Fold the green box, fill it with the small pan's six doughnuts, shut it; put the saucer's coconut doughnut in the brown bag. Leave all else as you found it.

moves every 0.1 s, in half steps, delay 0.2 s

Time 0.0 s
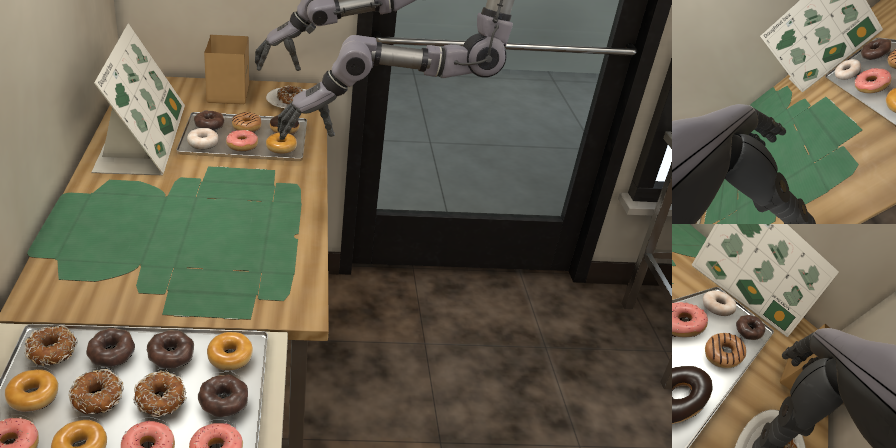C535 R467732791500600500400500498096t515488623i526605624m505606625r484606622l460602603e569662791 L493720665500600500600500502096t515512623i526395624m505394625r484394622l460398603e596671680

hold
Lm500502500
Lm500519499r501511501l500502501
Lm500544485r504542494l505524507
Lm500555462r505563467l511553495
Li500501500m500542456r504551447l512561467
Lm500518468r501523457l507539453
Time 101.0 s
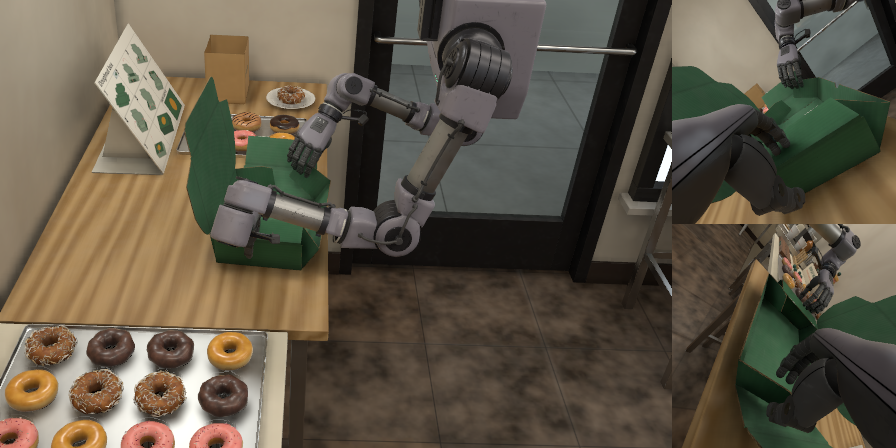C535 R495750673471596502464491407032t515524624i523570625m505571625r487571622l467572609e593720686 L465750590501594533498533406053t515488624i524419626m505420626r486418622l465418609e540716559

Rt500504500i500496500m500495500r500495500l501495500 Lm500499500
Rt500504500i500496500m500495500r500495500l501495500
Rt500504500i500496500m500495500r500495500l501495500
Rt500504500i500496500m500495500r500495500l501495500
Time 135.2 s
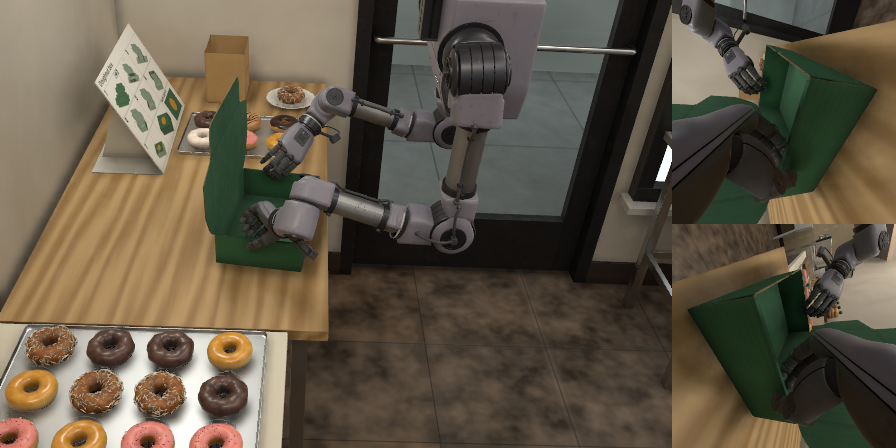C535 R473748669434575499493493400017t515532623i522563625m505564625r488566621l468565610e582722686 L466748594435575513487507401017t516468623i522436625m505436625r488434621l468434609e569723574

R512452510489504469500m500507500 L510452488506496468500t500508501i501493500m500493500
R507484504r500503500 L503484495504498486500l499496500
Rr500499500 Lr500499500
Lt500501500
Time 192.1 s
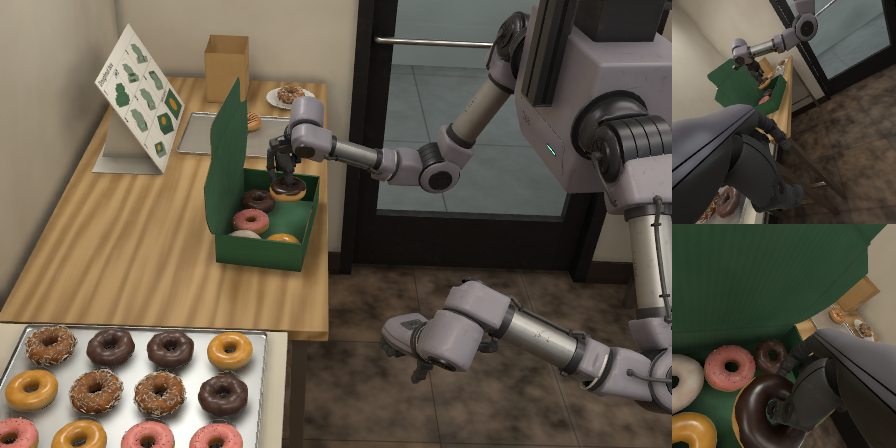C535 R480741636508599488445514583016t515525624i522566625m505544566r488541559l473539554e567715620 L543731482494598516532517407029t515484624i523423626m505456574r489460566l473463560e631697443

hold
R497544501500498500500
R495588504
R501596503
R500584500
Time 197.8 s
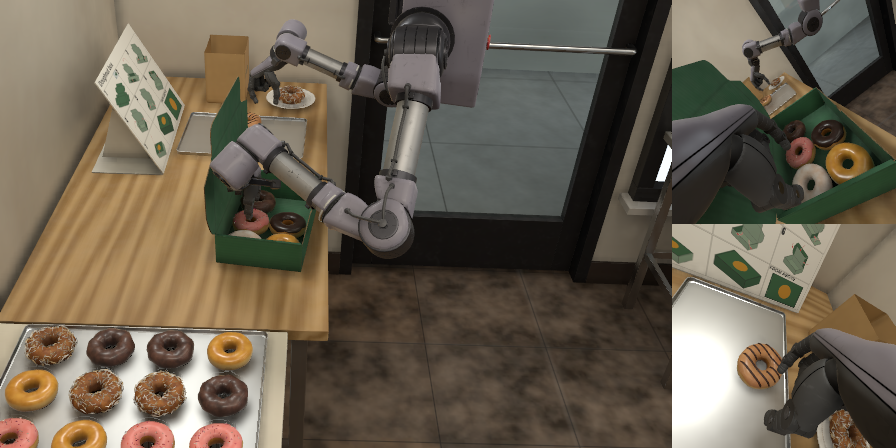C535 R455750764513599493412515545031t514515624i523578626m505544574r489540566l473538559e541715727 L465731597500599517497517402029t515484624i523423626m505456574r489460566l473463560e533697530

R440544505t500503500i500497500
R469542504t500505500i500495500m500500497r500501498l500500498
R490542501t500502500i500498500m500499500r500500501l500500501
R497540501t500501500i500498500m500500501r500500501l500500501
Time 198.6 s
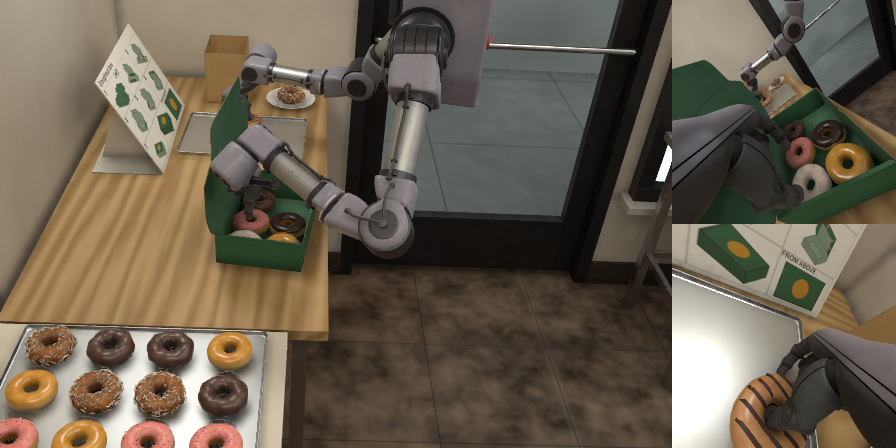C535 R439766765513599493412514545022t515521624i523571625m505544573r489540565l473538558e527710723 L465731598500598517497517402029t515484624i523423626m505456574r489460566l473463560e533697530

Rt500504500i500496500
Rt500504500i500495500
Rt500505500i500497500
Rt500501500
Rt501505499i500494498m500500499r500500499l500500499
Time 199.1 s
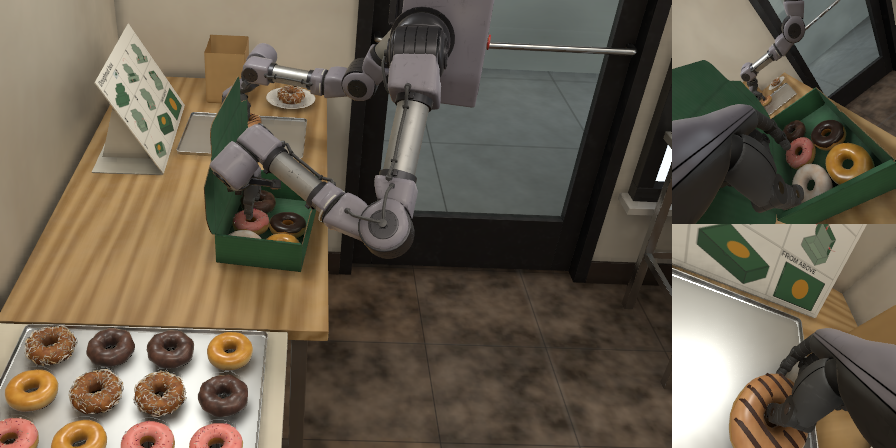C535 R439766765512599494412514545018t515523625i522568626m505544574r489540566l473538559e527710723 L465731598500598517497517402029t515484624i523423626m505456574r489460566l473463560e533697530

Rt501506499m500500497r500500497l500500497
Rt501508498i500492498
Rm500500497r500500497
Rm500500497r500500497l500500498
Rt501506499m500500497
R500496500
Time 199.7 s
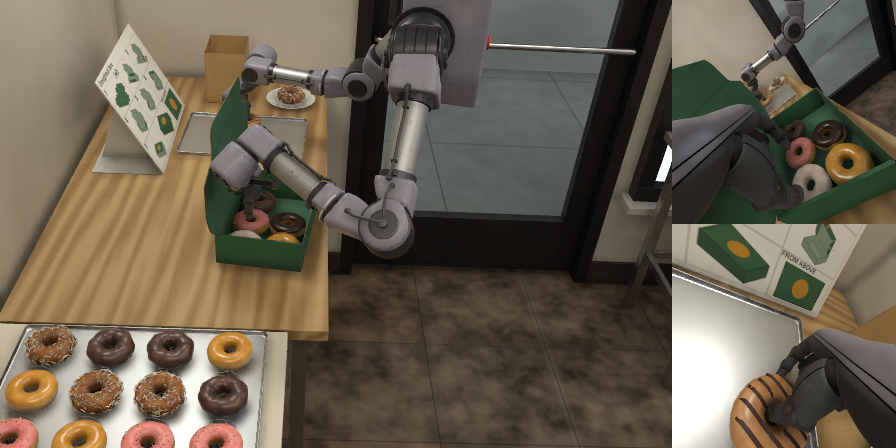C535 R439766765512599494412514545017t515524624i522567626m505544570r489540562l473538556e527710723 L465731598500598517497517402029t515484624i523423626m505456574r489460566l473463560e533697530

R500476500m500500498r500501498l500501498
R502454501
R512440500500494500500
R527434498500484500500
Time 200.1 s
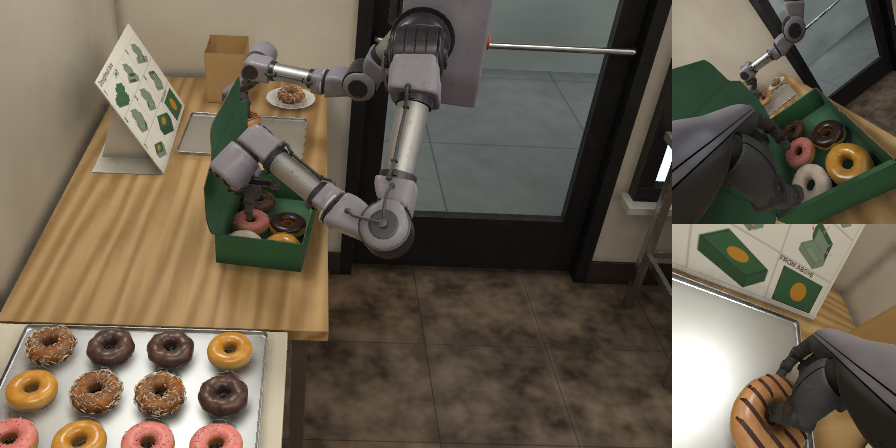C535 R439761765512599494412514545017t515524624i522567625m505544567r488541559l473539554e528710724 L465731598500598517497517402029t515484624i523423626m505456574r489460566l473463560e533697530

R554444494498472499500
R575458493498460499500
R588464492498454499500
R588466492498452499500
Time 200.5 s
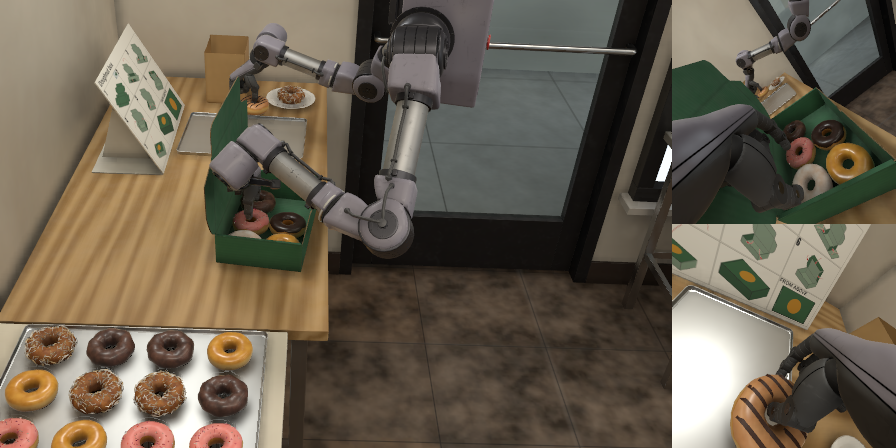C535 R449749764513599497405513527016t515524624i522566625m505544567r488541559l473539553e540713730 L465731598500598517497517402029t515484624i523423626m505456574r489460566l473463560e533697530

R586464491498452499500
R581466492498456499500
R553480496497472498500
R518494497497490498500
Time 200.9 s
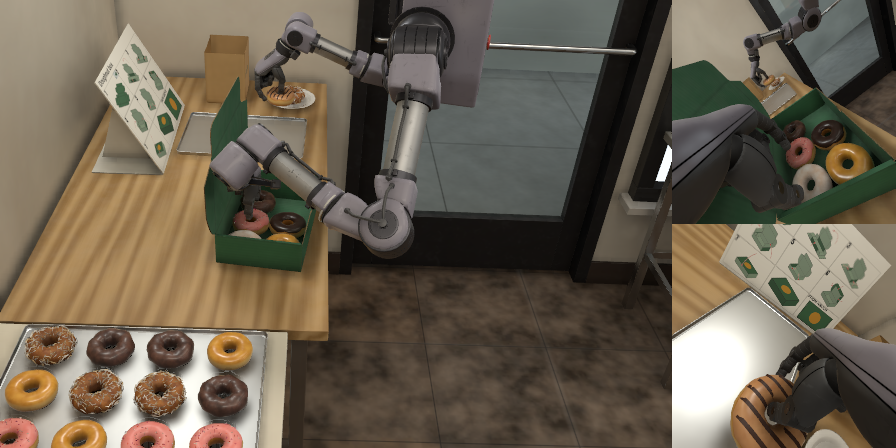C535 R468741763513599502401513493016t515524624i522566625m505544567r488541559l473539553e561711744 L465731598501598518497518402029t515484624i523423626m505456574r489460566l473463560e533697530

R499498497
hold
hold
B497505504
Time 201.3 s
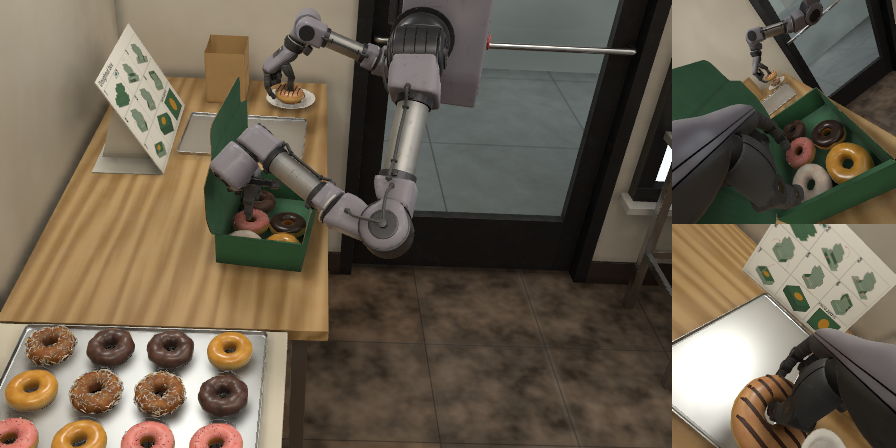C535 R470741762514599502402514489016t515524624i522566625m505544567r488541559l473539553e563709747 L465731598500598517497517402029t515484624i523423626m505456574r489460566l473463560e533697530

B491513510
B484521517
B477530523
B472537529
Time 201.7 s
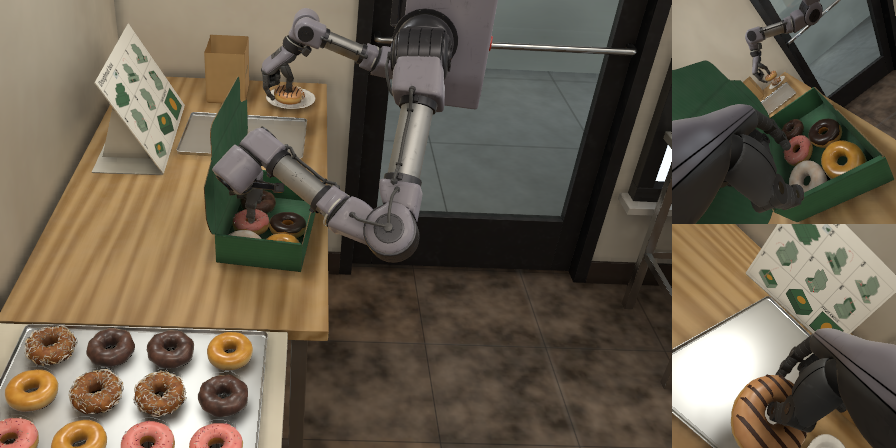C535 R469740755514599502402514486016t515524624i522566625m505544567r488541559l473539553e563709742 L468731590500598517499517402029t515484624i523423626m505456574r489460566l473463560e538697524

B468543534
B464547538
B461551541
B460552542
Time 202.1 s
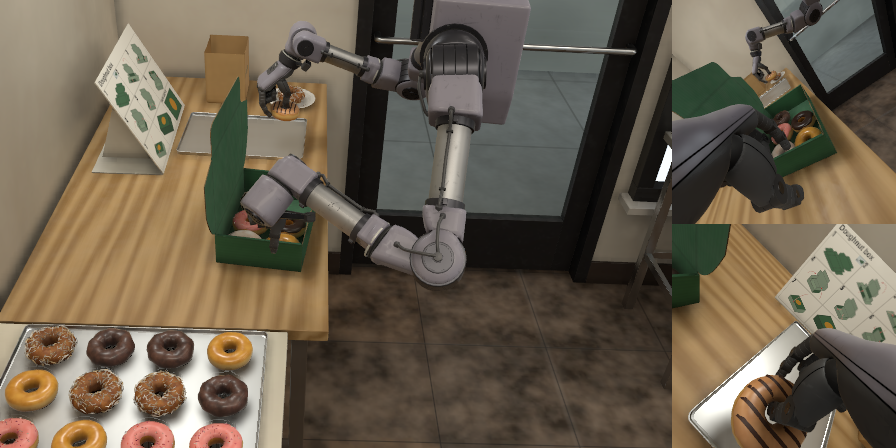C535 R469740724514599503404514476016t515524624i522566625m505544567r488541559l473539553e563709720 L484731560498598517509518402029t515484624i523423626m505456574r489460566l473463560e561697501

B460552542
B460552541
B463548538
B466544536
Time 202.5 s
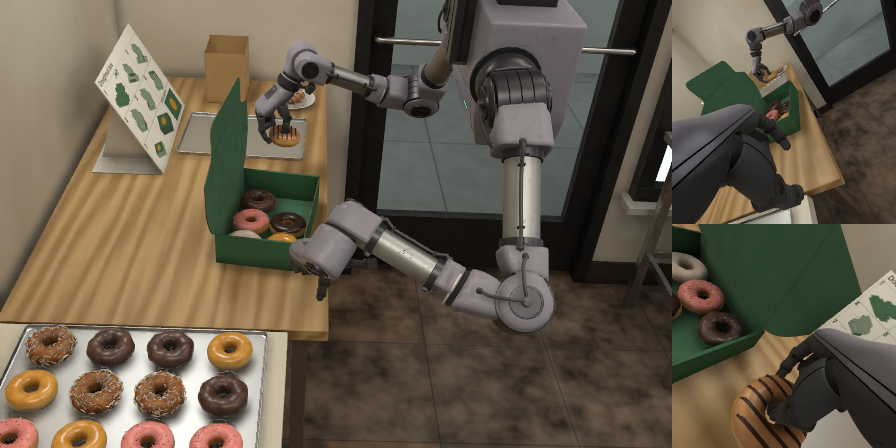C535 R473741685514599505408514464016t515524624i522566625m505544567r488541559l473539553e567709694 L510731524496598517522517404029t515484624i523423626m505456574r489460566l473463560e592697476

B471538531
B476532526
B482525520
B488517513
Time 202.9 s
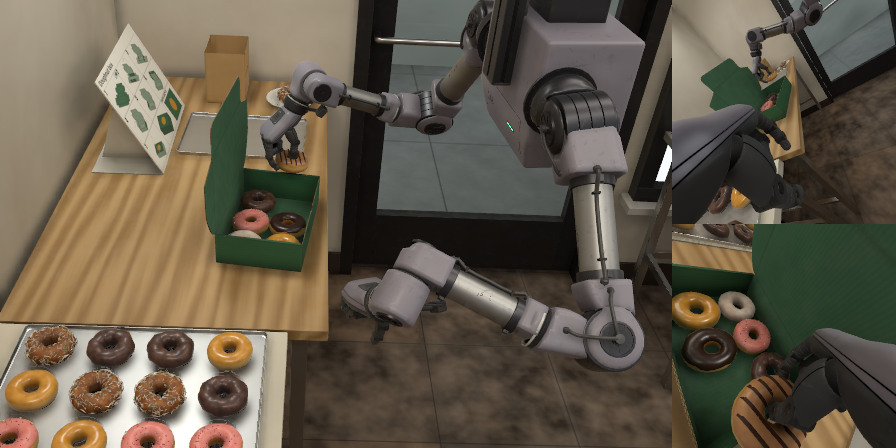C535 R480741656513599506412514456016t515524624i522566625m505544567r488541559l473539553e572709674 L531731500494598516531517407029t515484624i523423626m505456574r489460566l473463560e618697460

B495508506
Rt500506499i500496499
hold
hold
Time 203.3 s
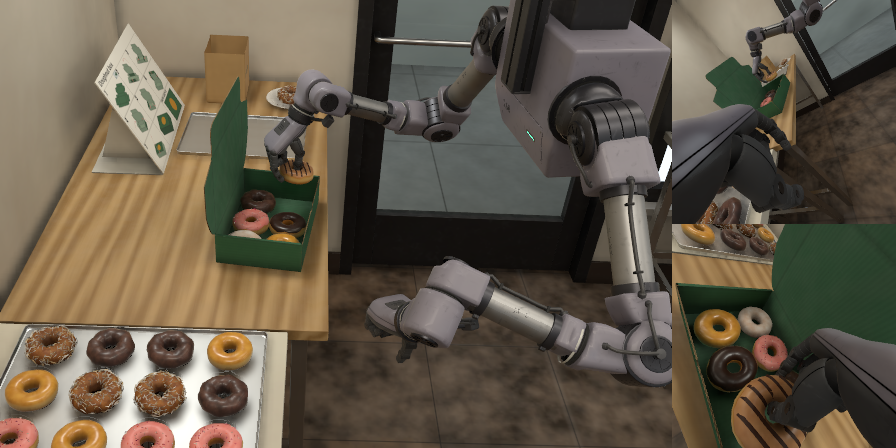C535 R481741649513599507413514453015t515525624i522566625m505544567r488541559l473539553e573709669 L537731494494598516533517407029t515484624i523423626m505456574r489460566l473463560e625697456

hold
hold
hold
R493544500
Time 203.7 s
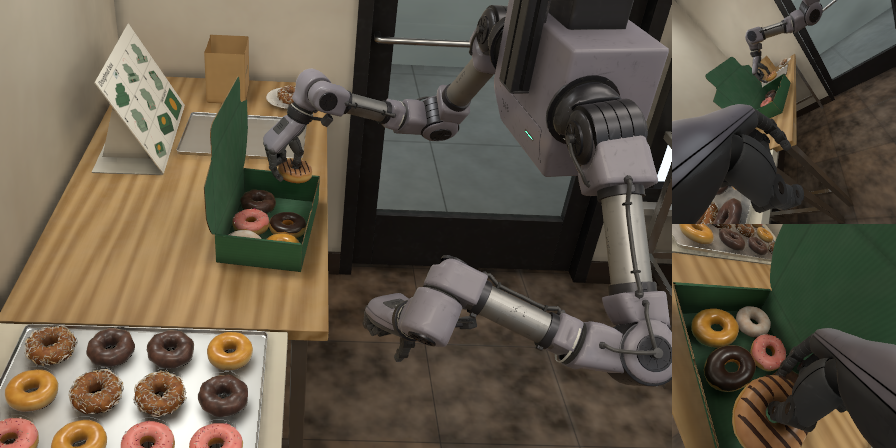C535 R481741649513599506413514454015t514525624i522566625m505544567r488541559l473539553e573709669 L537731494494598516533517407029t515484624i523423626m505456574r489460566l473463560e625697457

R487586499
R490596496
R497580498
R502566501
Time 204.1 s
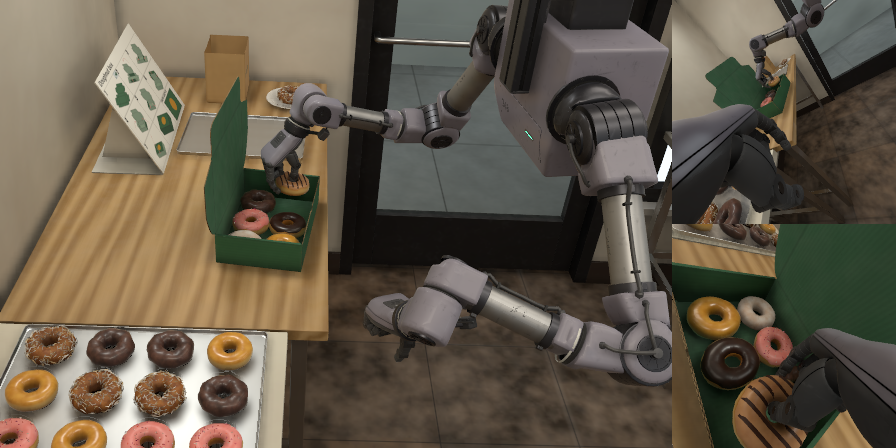C535 R479755649513599506413514453015t514525624i522566625m505544567r488541559l473539553e573713663 L537731494494599516533517407029t515484624i523423626m505456574r489460566l473463560e625697457

R502550501t501504499i500496499
R500530500t500501500i500499500
Rt500499500i500501500
hold
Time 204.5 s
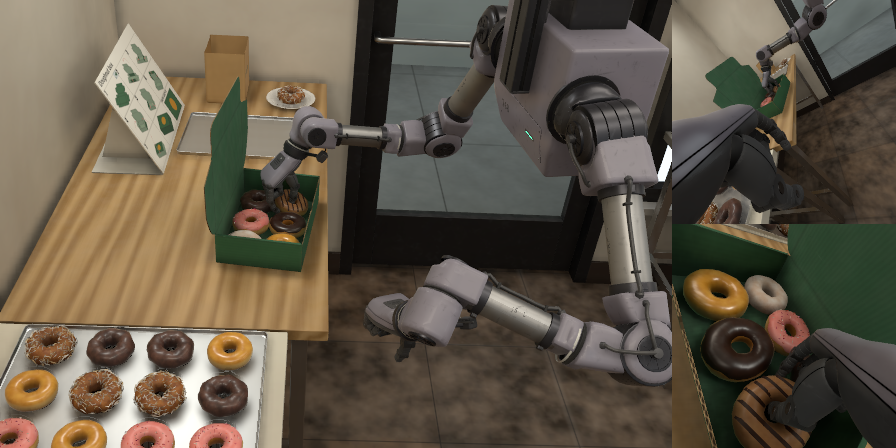C535 R479766649513599506413514454015t514525624i522566625m505544567r488541559l473539553e574715658 L537731494494598516533517407029t515484624i523423626m505456574r489460566l473463560e625697457

R500492500t500499500i500501500
R500476500t500499500i500501500
R500456500t500497500i500503500
R499430502t501493500i501507500m500500502r500499502l500500502
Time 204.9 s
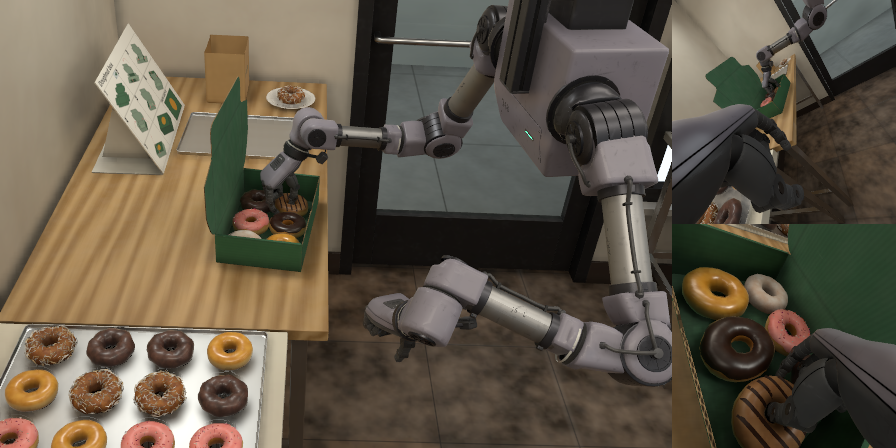C535 R479764649513599506413514454018t514523624i522568626m505544567r488541559l473539553e574714659 L537731494494598516533517407029t515484624i523423626m505456574r489460566l473463560e625697457

R498412499497500501500t501495500m500500505r500499504l500499504
R498412485485498502500m500500506r500499505l500499504
R500418467468494501500t500499500i500502500r500500504l500499504 L496496500503498499500
R500428455454490502500m500500503r500500503 L471480498521486492500
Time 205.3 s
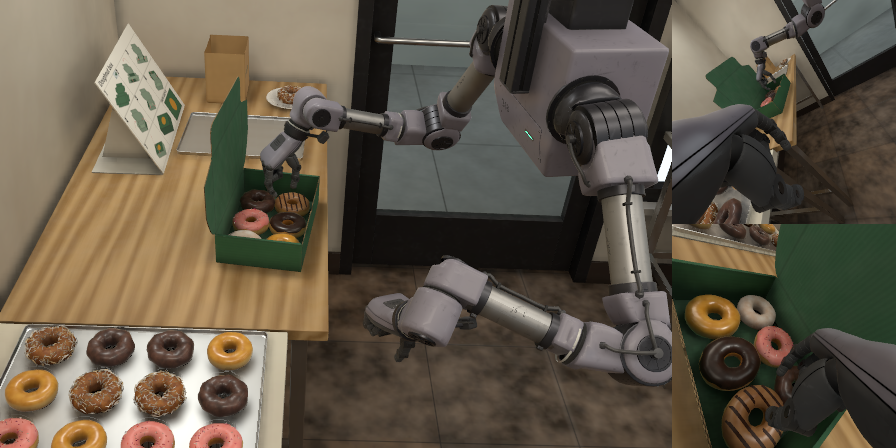C535 R479747648511599502413511453026t515518624i523574626m505543571r489540563l473538557e573711667 L537731494494598516533517407029t515484624i523423626m505456574r489460566l473463560e625697457

R498430447444490502500 L442462494542474486500t500499500i500501500
R496434443441490503500 L429454493551470483500
R497434441438490504500 L428452494554468482500
R497434441437490505500 L429454495554466482500
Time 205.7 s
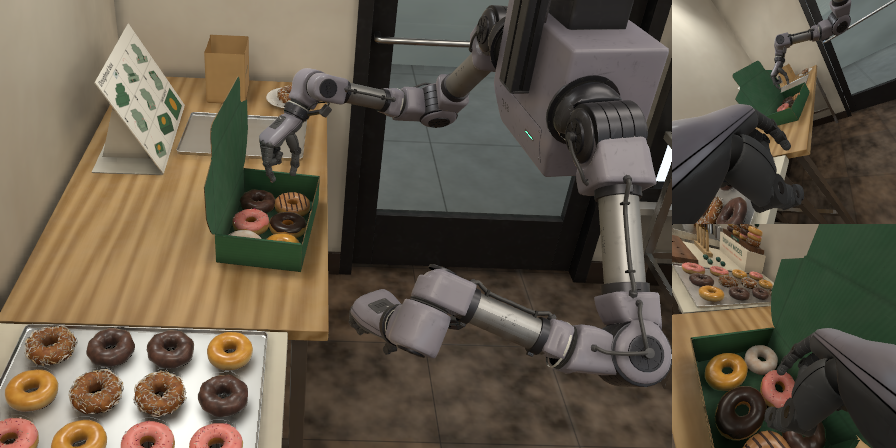C535 R479732635511594467417491446027t515517624i523575626m505543574r489540565l473537559e572702680 L527724494498592540549536421029t515484624i523424626m505456574r489460566l473463560e618696455

R496436443440490505500 L432456495553468484500t500499500i500501500
R497438441440490505500 L432458495553468484500i500501500
R495438440440490505500 L431456496553466484500
R497440441441490503500 L435458499551468483500
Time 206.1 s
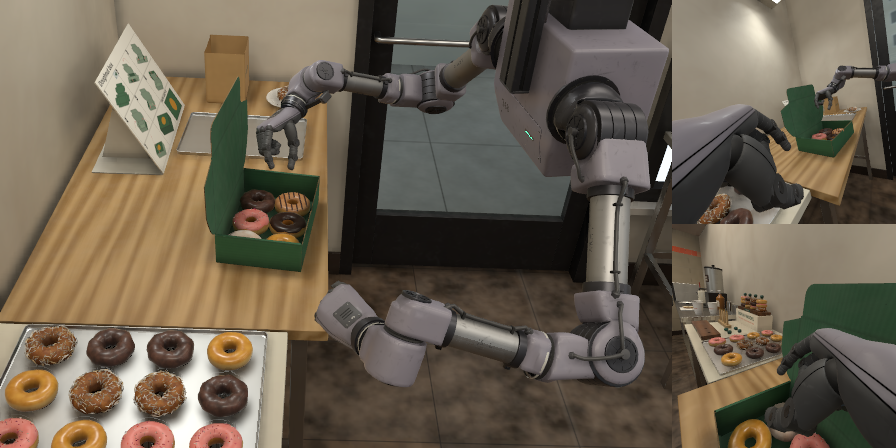C535 R479716621512572431422464449027t515517624i523575626m505543574r489540566l473537559e570698683 L511713494495568573571554454027t515483624i523425626m505456574r489460566l473463560e609699457

R496444443446490503500 L440462497547470485500
R496464465465494504500 L461476499531480492500
hold
hold
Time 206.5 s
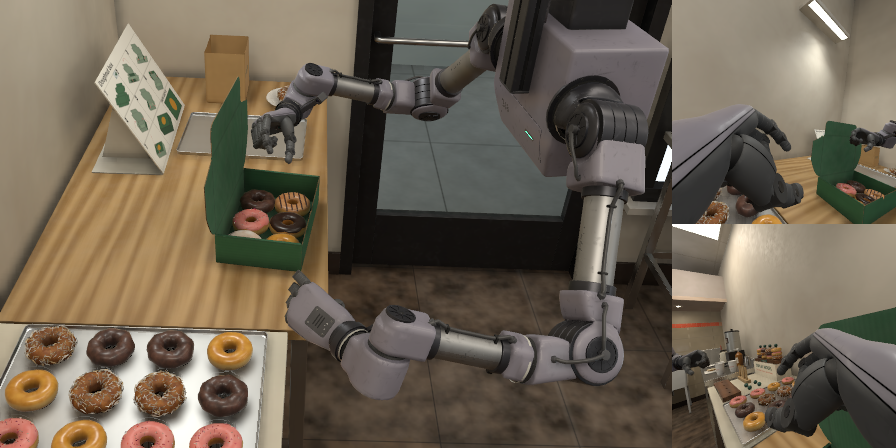C535 R478704609516543411427445460027t515517624i523575626m505543574r489540566l473537559e566701678 L499704494485543589583555488027t515483624i523425626m505456574r489460566l473463560e605701461

hold
hold
hold
L500500500 B502496497
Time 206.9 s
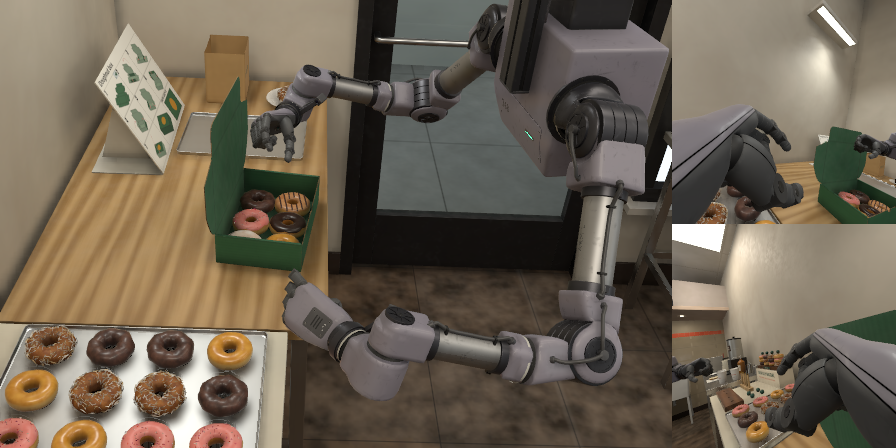C535 R478704609516542411426445461027t515517624i523575626m505543574r489540566l473537559e567701677 L499704495484542589583555489027t515483624i523425626m505456574r489460566l473463560e605701461

B505487488
B509474477
B514461465
B517452457
